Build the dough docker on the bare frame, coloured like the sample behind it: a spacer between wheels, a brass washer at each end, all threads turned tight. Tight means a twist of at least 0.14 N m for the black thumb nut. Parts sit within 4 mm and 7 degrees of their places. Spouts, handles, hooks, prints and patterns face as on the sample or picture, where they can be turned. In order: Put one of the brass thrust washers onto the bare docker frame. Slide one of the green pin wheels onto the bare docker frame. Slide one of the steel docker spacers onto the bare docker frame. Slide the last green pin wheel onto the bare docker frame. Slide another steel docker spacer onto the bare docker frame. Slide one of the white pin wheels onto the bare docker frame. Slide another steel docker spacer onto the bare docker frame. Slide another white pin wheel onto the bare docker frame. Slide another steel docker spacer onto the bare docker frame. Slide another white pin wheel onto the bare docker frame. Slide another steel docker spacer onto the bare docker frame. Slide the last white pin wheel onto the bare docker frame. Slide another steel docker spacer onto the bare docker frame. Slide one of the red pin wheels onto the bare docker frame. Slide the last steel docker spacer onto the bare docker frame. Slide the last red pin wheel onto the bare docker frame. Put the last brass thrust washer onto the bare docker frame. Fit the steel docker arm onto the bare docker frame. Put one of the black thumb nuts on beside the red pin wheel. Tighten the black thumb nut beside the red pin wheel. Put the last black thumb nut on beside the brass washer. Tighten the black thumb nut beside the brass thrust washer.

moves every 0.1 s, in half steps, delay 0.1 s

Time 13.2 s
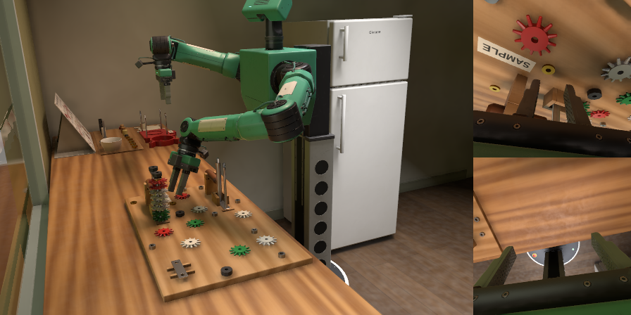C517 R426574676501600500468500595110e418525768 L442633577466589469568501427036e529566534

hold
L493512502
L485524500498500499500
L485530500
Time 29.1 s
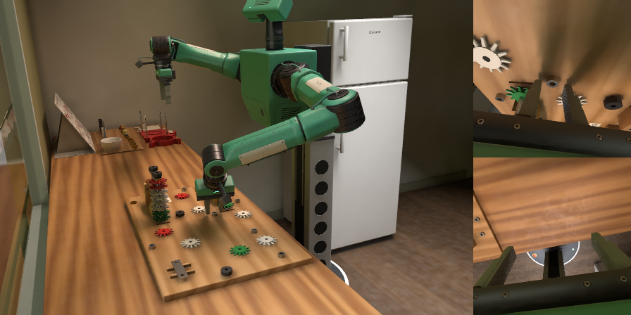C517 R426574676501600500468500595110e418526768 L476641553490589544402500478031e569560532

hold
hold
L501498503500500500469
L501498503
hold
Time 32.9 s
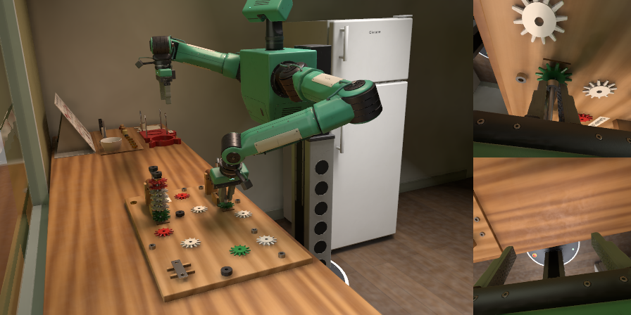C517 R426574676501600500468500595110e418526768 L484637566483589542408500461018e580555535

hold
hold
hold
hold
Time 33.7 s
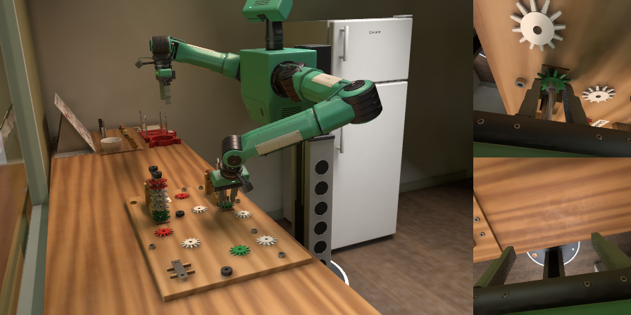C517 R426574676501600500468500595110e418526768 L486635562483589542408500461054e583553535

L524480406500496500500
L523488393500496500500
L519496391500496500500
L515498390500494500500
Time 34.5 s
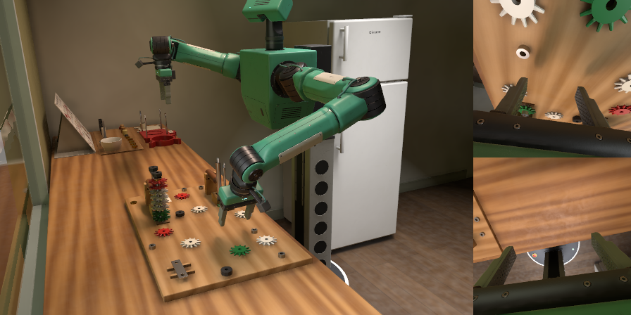C517 R426574676501600500468500595110e418526768 L493633516479589540411500455070e582553535

L516498394500494500500
L512498414e461514489
L509498439498496499500
L505496470
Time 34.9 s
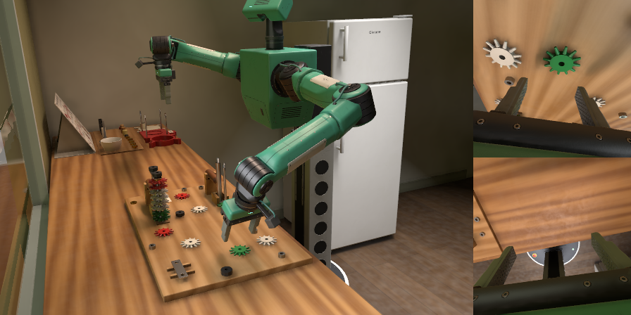C517 R426574676501600500468500595110e417525768 L495633497478589540412500452070e575556533

hold
L502496501
hold
hold
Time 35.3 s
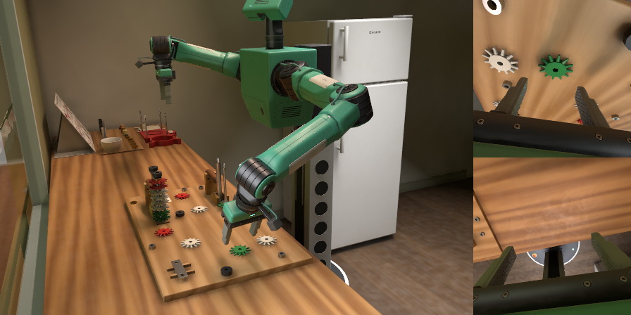C517 R426574676501600500468500595110e417525769 L496633496478589540413500451070e575557533

L499510502
L500522500
L500528500
L499524502
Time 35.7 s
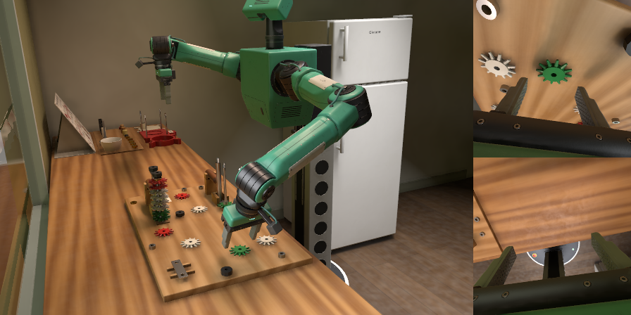C517 R426574676501600500468500595110e417525768 L495637496478589540413500451070e573558533

L501522503
L501518503
hold
L501502503
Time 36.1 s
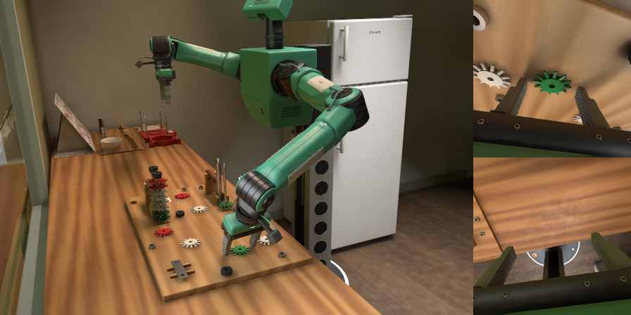C517 R426574676501600500468500595110e417525768 L495641496478589540413500451070e572559533

hold
L501496503500500500460
L501496503500500500460
L501496503500500500460
L501498503500500500490
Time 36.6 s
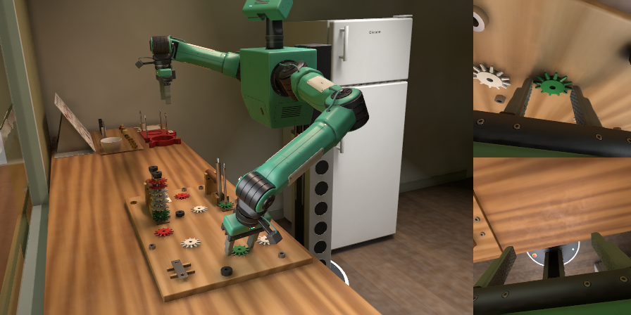C517 R426574676501600500468500595110e417525768 L495641496478589540413500451055e572559533

L501498503500500500490
L501498503500500500490
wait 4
L500474511
L497450525
L492432553497502501500
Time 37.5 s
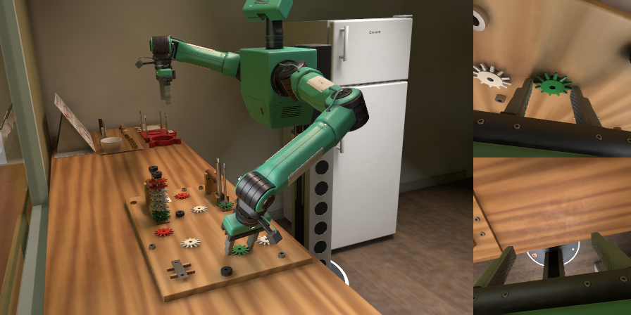C517 R426574676501600500468500595110e417525768 L495638497478589540413500451055e574557533

L488428581500504500500
L486428596500506500500
L485432599
L483434599500504500500
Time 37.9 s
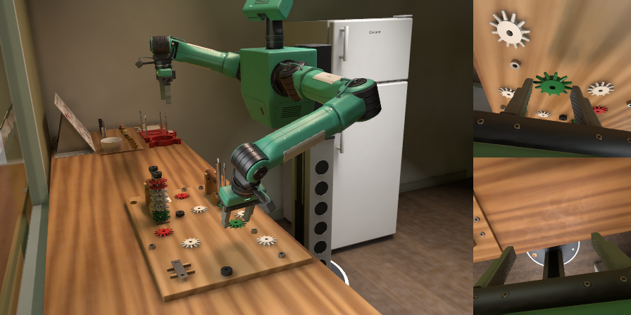C517 R426574677501600500468500595110e418525768 L493624513479589539411500454055e584551536

L483434599502504501500
L483434599502506501500
L484434601
L484436601500504500500
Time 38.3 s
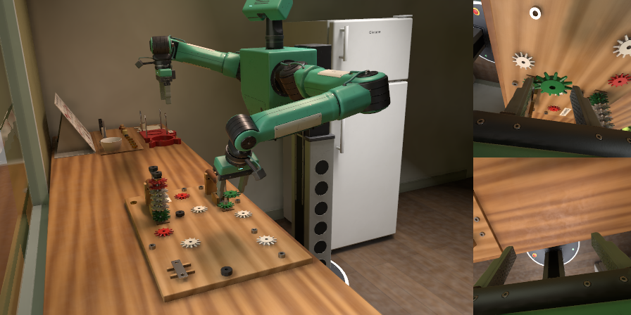C517 R426574676501600500468500595110e417525768 L489611533480589540410500457055e589548537

L483442603500506500500
L481456609
L481472609502504501500
L483488592502504501500
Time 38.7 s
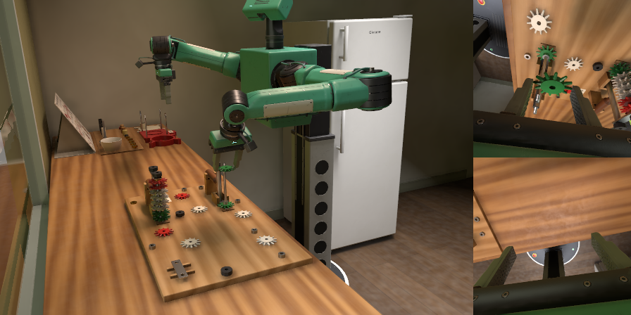C517 R426574676501600500468500595110e417525768 L486601555481589541409500459055e588548537

L490498569500504500500
L496502537
L499500514
hold
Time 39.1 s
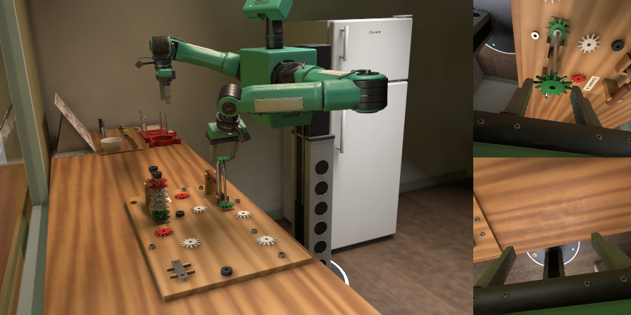C517 R426574676501600500468500595110e417525768 L484601567482589541408500461055e586549536

hold
hold
hold
L504506501
L506514500
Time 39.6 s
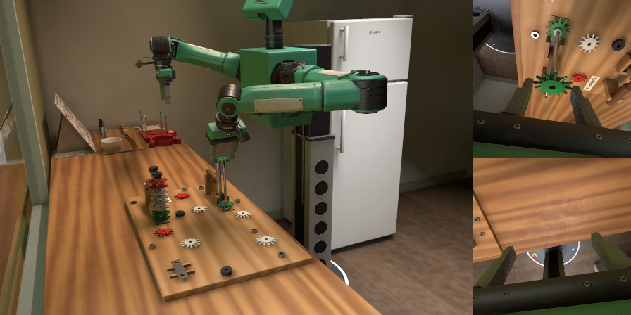C517 R426574676501600500468500595110e417525768 L484601567482589541408500461055e586549536

L506522500
L503528503
L501548503
L501568503
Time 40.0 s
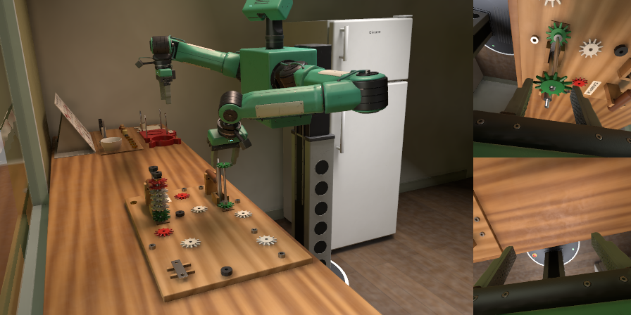C517 R426574676501600500468500595110e417525768 L485608566482589541408500461055e586549536

L501580503
L503582503500500500500
L503580503
L501574503
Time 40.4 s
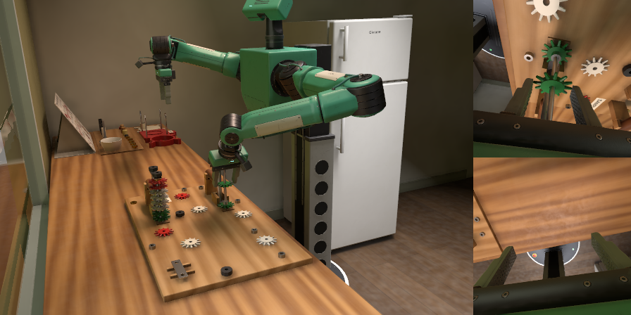C517 R426574676501600500468500595110e417525768 L485626566483589542408500461055e583551535

L501558503
L501538503500500500515
L501516503
hold
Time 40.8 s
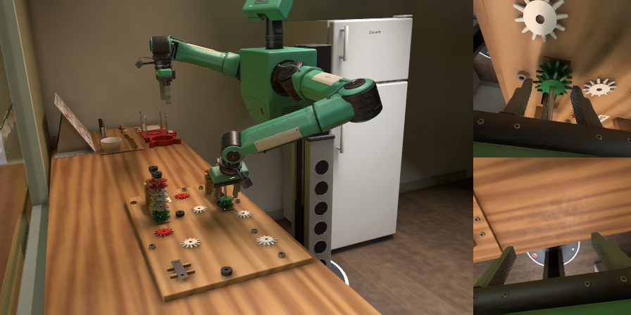C517 R426574676501600500468500595110e417525768 L484635566483589542408500461070e581554535

L502498501
hold
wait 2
L510486480
L521478457500500500461
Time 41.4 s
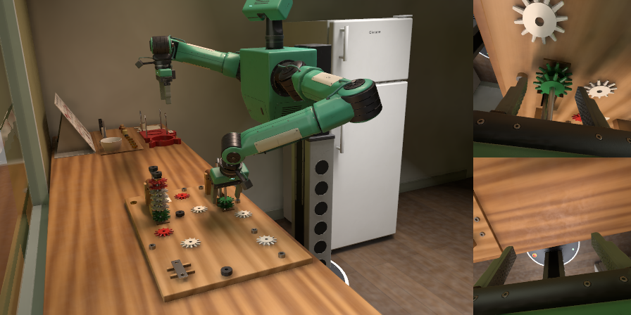C517 R426574676501600500468500595110e417525768 L485634565483589542408500461070e581553535

L537478428
L548486409
L554494401e531484510
L553500398e525494508
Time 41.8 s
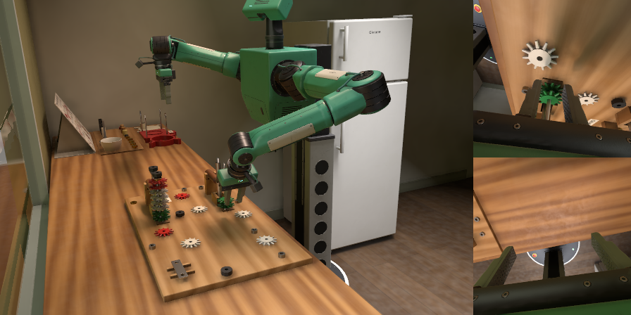C517 R426574676501600500468500595110e417525768 L494632547483589542408500461031e588548537

L553504398
L553504403500500500500
L546504421500500500500
L531500443
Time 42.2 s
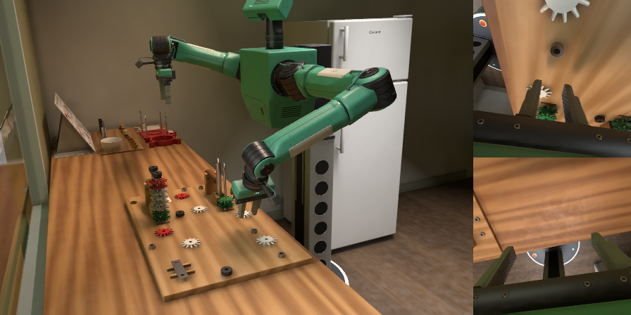C517 R426574676501600500468500595110e417525768 L504633526482589542408500461031e591547538

L515500472
hold
L501498503
hold
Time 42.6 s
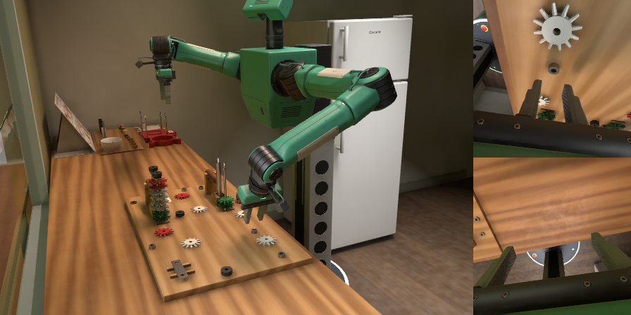C517 R426574676501600500468500595110e417525768 L505633522482589542408500461031e591547538

L502500501
L502510501
L501522503
L501526503
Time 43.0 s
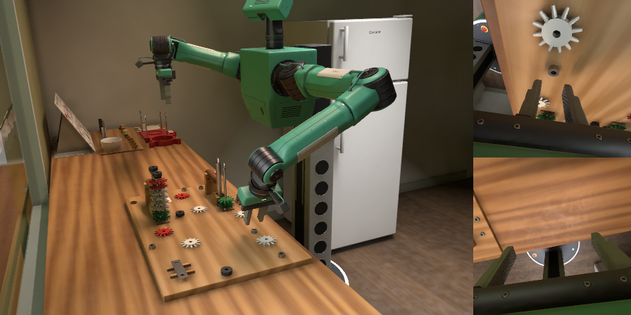C517 R426574676501600500468500595110e417525768 L506636522483589542408500461031e590547538

L501524503
L503520503
L501518503
L501510503
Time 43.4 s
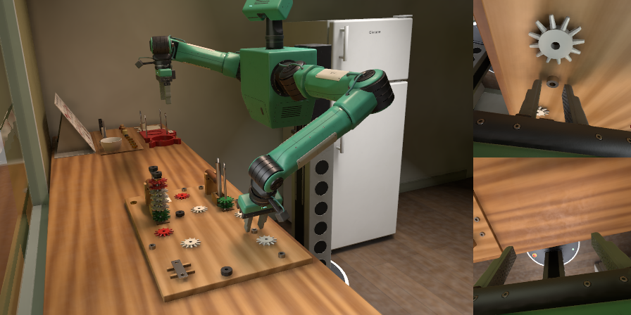C517 R426574676501600500468500595110e417525768 L506641522483589542408500461031e589549537

hold
L501498503
L501498503500500500469
hold
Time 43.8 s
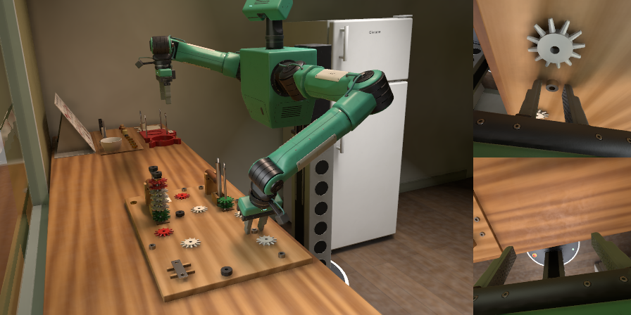C517 R426574676501600500468500595110e417525768 L506641522483589542408500461018e588549537

hold
hold
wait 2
L498474506
L494452515
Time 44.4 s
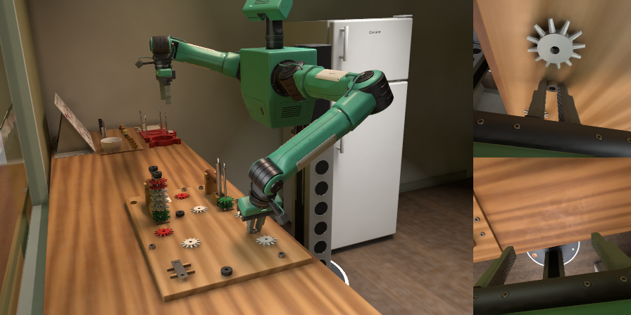C517 R426574676501600500468500595110e417525768 L505640522483589542408500461016e589548537

L484432535
L474424556
L469420567
L466422570
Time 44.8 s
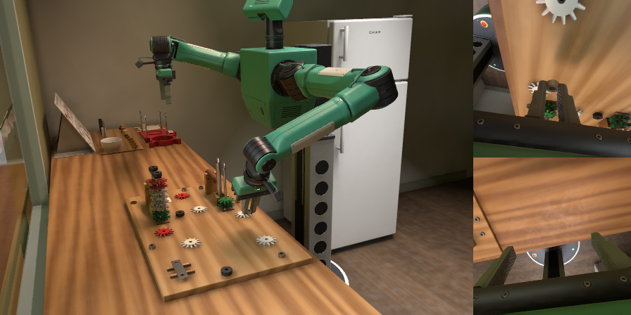C517 R426574676501600500468500595110e417525768 L501625532483589542408500461016e593545539

L465424572500500500500
L465426572
L464426574
L464430576
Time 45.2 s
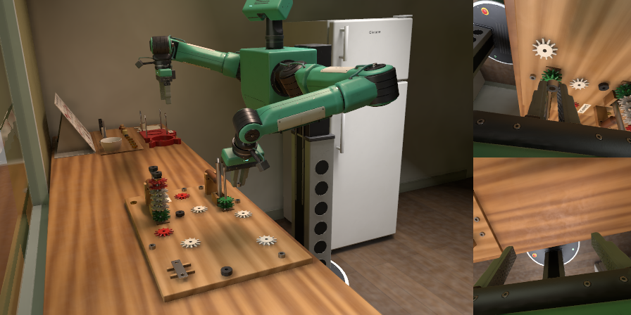C517 R426574676501600500468500595110e417525768 L494610547483589541408500461016e593545539

L460438581
L460452581
L466474570
L475492553
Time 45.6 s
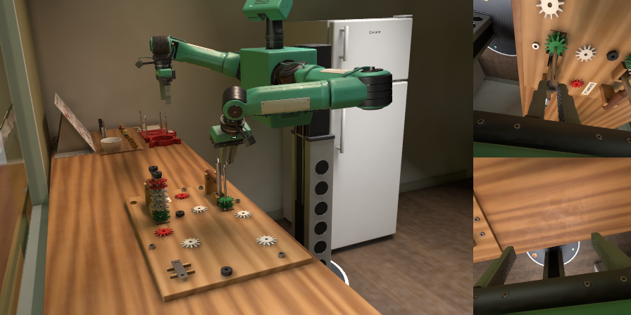C517 R426574676501600500468500595110e417525768 L486601563483589542408500461016e588548537

L488500532
hold
hold
hold
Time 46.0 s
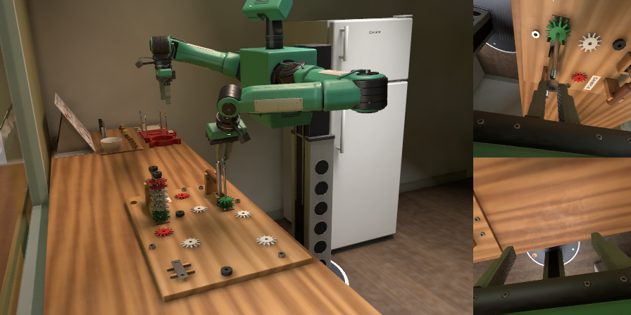C517 R426574676501600500468500595110e417525768 L484601567482589542408500461016e586548536

L502504501
L504512501
L504520501
L504526501
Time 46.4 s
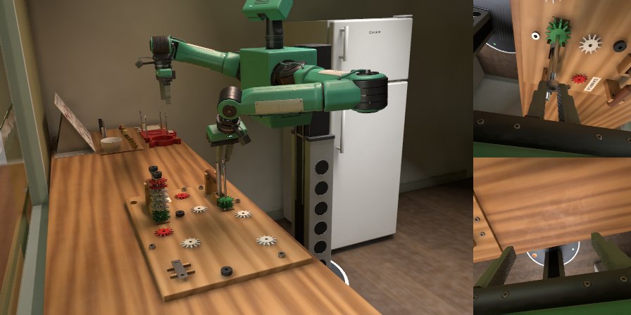C517 R426574676501600500468500595110e417525768 L484603566483589542408500461016e587548537

L503544503
L501562503
L501576503
L501580503
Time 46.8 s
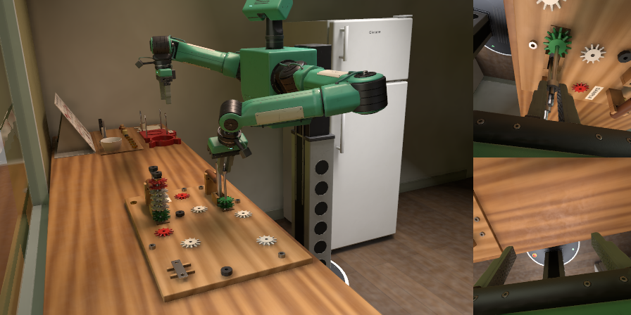C517 R426574676501600500468500595110e417525768 L484616566483589542408500461016e585550536

L503578503
L501572503
L501556503
L501536503497500501515
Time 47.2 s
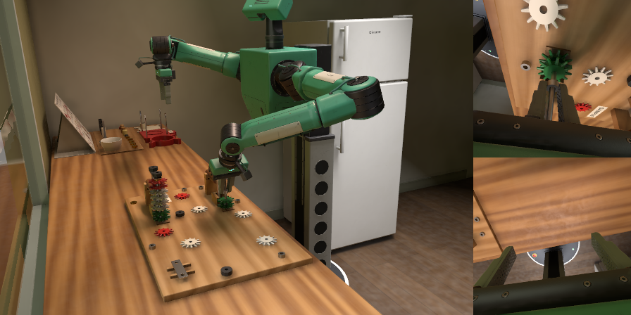C517 R426574676501600500468500595110e417525768 L484631566483589542408500461016e582553535

L503516503
hold
hold
hold
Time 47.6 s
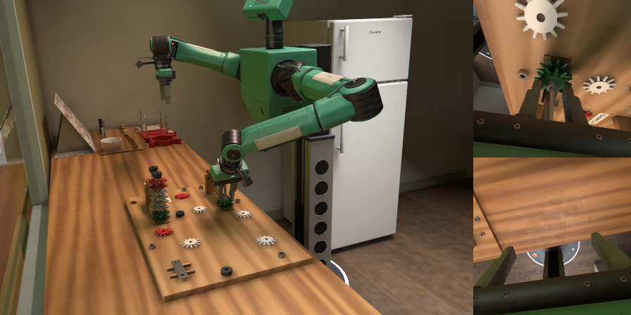C517 R426574676501600500468500595110e417525768 L485633566482589541408500461031e581553535

hold
L507490488500500500539
L515484472500502500500
L533486455500510500500
L546492449502520501500
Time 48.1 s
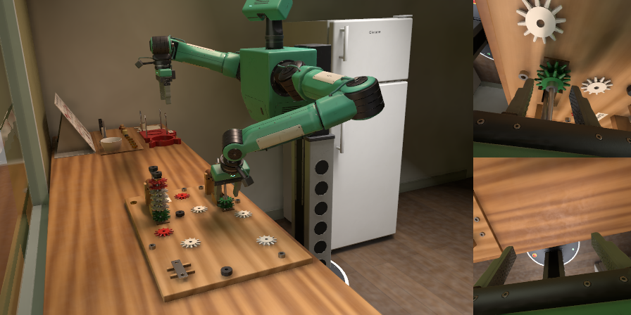C517 R426574676501600500468500595110e417525768 L486631562483589542407500463070e584551536

L552500456502526501500
L547508467500528500500
L537510478500522500500
L525508486500516500500
